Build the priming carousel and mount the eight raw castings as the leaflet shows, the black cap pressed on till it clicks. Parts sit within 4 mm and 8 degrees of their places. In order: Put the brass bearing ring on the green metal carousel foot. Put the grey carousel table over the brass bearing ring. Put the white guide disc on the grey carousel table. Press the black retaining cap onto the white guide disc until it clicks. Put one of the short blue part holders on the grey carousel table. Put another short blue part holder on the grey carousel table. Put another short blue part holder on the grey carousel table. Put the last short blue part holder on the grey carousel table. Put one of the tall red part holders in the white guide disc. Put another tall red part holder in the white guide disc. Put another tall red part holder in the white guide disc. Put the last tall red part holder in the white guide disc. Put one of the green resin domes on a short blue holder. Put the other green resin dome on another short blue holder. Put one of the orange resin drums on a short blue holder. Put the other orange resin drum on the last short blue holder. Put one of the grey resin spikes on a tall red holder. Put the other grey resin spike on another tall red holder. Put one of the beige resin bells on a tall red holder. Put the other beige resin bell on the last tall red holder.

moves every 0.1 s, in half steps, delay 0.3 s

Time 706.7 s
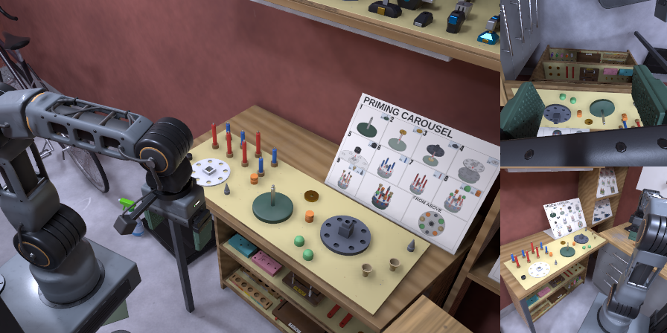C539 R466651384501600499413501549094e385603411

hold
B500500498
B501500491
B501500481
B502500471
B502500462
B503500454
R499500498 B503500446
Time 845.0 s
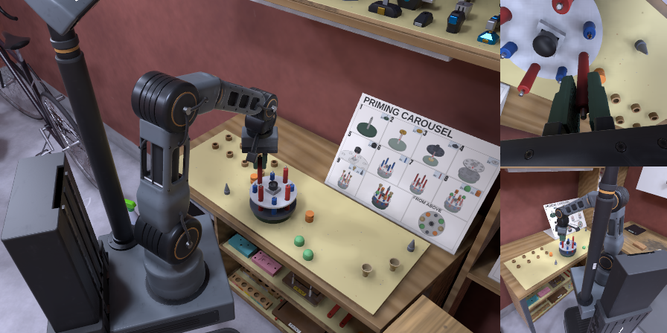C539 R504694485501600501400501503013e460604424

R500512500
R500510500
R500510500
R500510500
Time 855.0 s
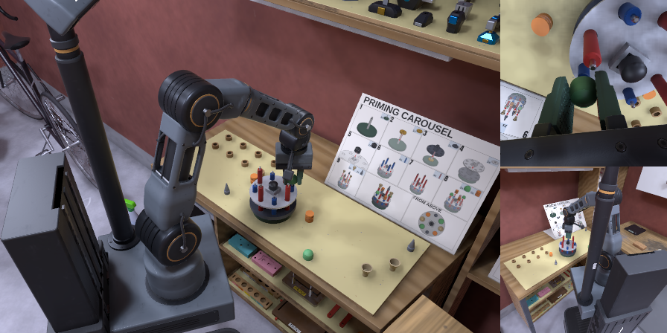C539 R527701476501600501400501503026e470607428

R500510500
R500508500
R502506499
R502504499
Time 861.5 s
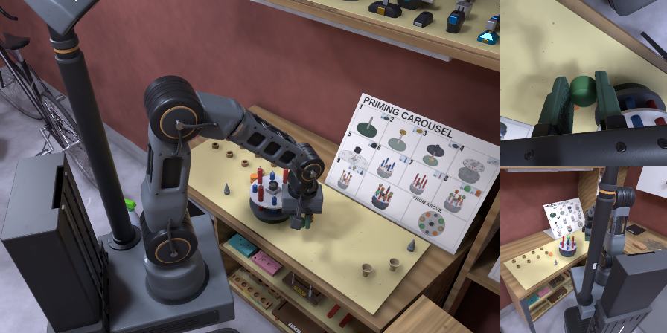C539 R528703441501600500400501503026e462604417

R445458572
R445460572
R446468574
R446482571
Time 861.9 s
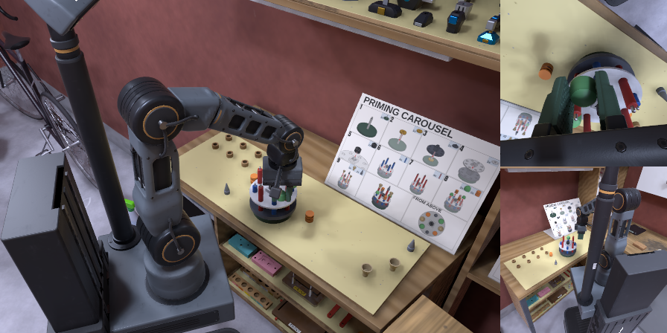C539 R516693456501600500400501503026e454603414

R458514557
R472544536498500501500
R488550517
R495540506
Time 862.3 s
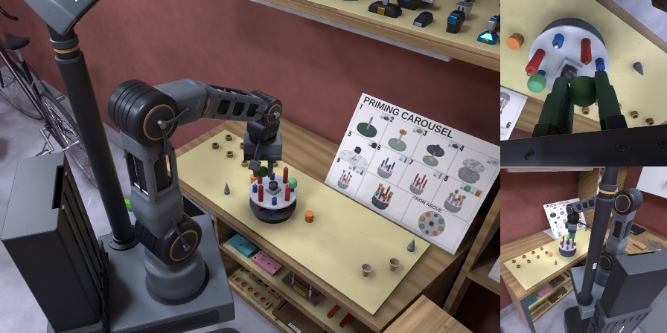C539 R504686471501600500400501503026e452603413

R498522501
R500510500
hold
hold
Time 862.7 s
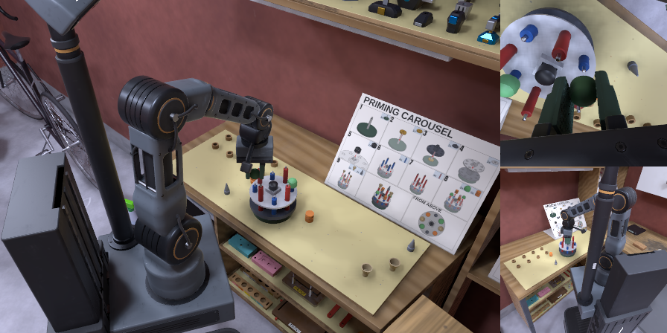C539 R500695476500600499400500503026e455603417

hold
R500502500
R500506500502500499500
R500508500
R500510500502500499500
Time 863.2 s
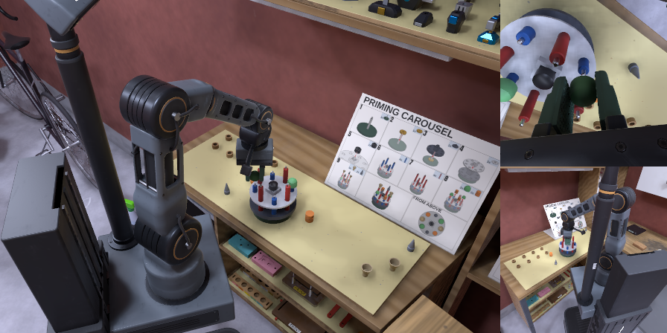C539 R500696476500600500400500503026e456604418

R501510502502500499500
R501510502
R500510500
R500510500
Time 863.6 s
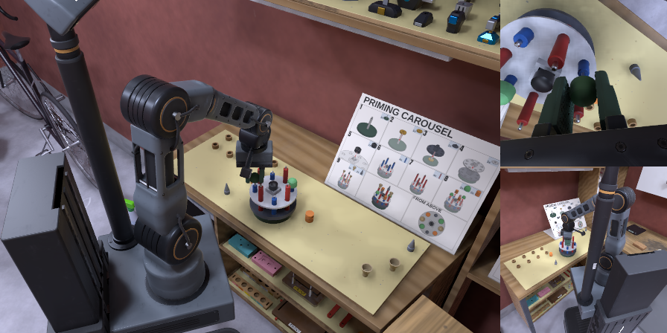C539 R500698476501600501400501503026e456604418

R500510500
R500510500
R500510500
R500510500
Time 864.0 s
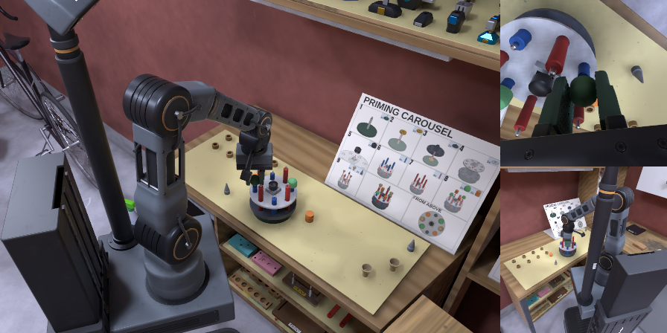C539 R500700476501600501400501503026e457604419

R500510500
R502508499
R502506499
R500504500
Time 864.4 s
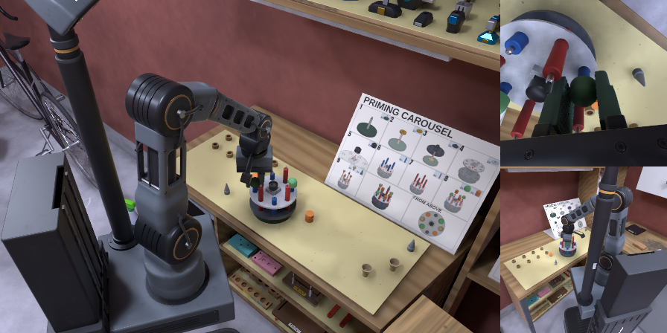C539 R500703476501600501400501503026e458604420

hold
hold
hold
R500500500500500500511
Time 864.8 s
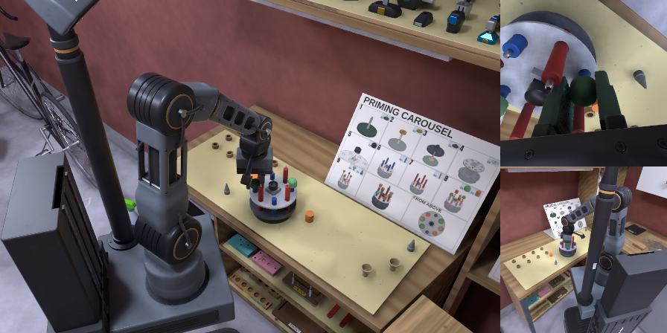C539 R500704476501600501400501503026e458604421

hold
hold
hold
hold
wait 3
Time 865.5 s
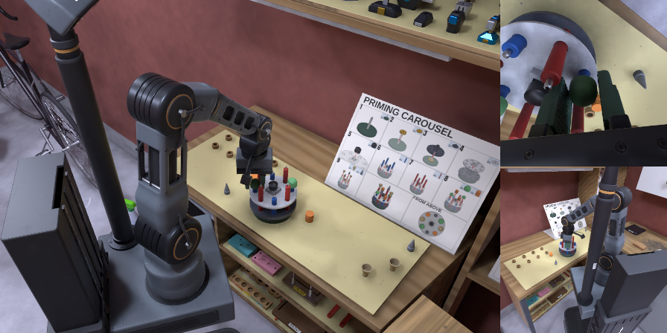C539 R500704476501600501400501503035e458604421

R500484500
R501466502
R499450506500504500500
R500444513500512500505
R501450527500520500500
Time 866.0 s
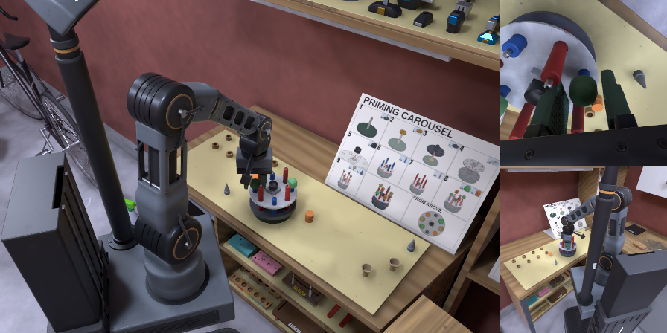C539 R500703476501600501400501503037e458604420

R501464537498528501500
R500482543498534501500
R500494546500536500500
R500500546500534500500
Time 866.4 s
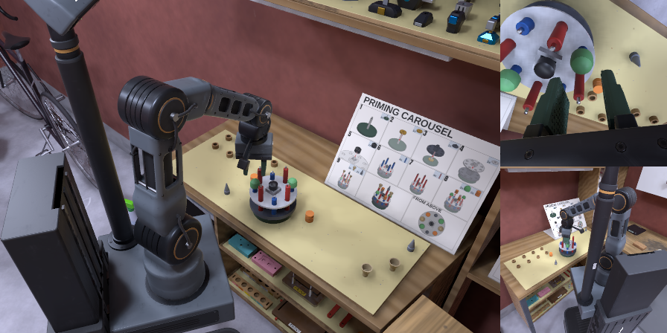C539 R500692479501600501401501511039e455603417

R500502546501534502500
R500502546501534502500
R500502546500534500500
R500504546500534500500
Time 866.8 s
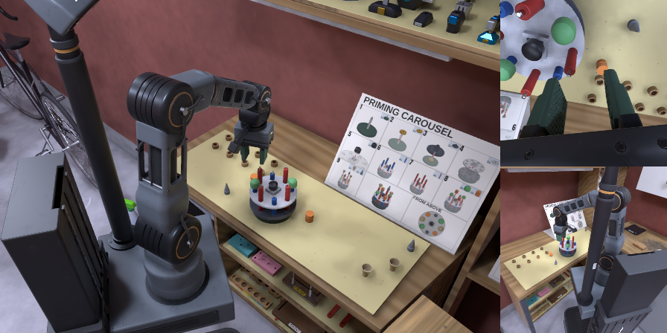C539 R500689489501600500406501535042e458604423

R500510543500534500500
R499530538500532500500
R500554533500526500500
R500578523501518502500
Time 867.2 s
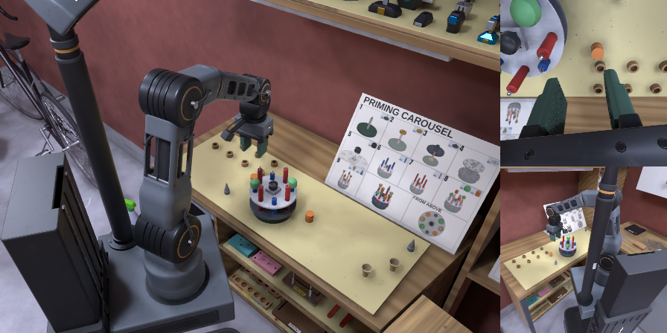C539 R500690498500600500418500558042e462606431

R500590513501510502500
R501586504
R500570500502500499500
R499550498
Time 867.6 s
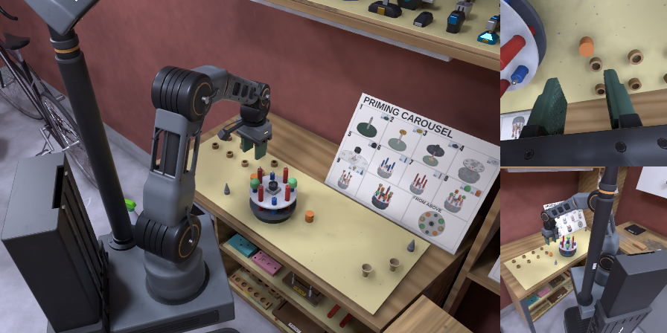C539 R500701505500600500431500572042e466609440

R499532498
R500516500
hold
hold
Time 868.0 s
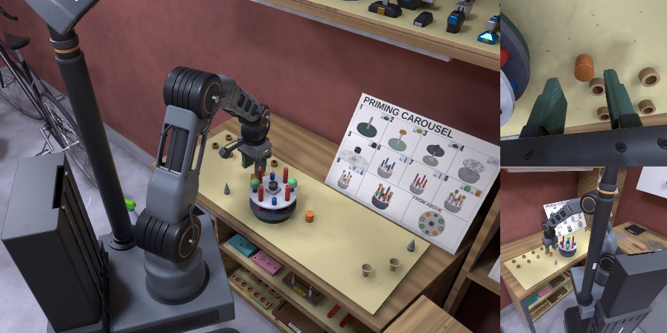C539 R500716506500600500432500574042e469613447

hold
R500512500
R500526500
R500536500
R500534500
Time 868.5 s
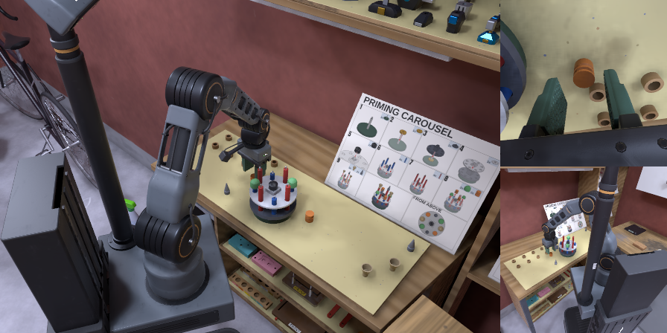C539 R500718506500600500432500573042e470614448

R500528500
R500518500
R500510500
hold
